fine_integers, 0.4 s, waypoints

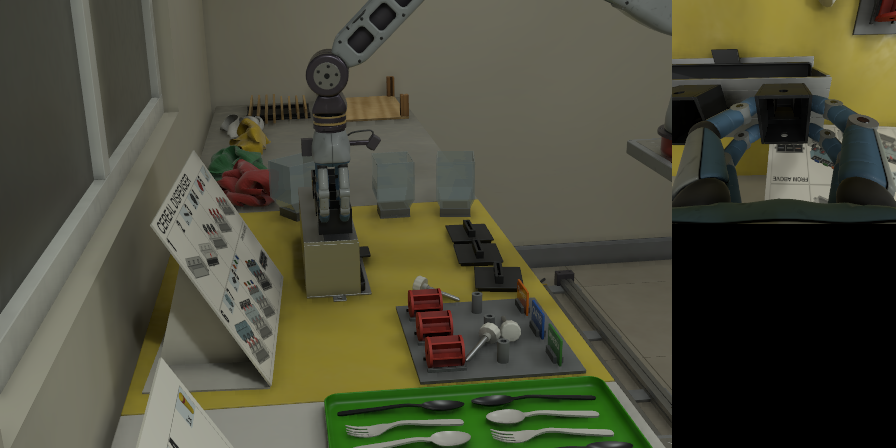R 891 -66 151, 0 0 -100, -1 100 0, 50, tips 18 -33 146, 18 34 146, -18 33 146, -18 -33 146. Base. Camera 973 1463 649, -5 -94 -33, -100 7 -4
89139,-6618,15118,-143,31385,-5,5049,1843,-3298,14633,1842,3351,14632,-1842,3326,14625,-1842,-3330,14627,0,0,0

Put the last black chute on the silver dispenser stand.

89137,-6595,15066,-147,31378,7,6110,1842,-4019,14642,1842,4034,14640,-1842,4010,14638,-1842,-3961,14645,-1,-20,-1
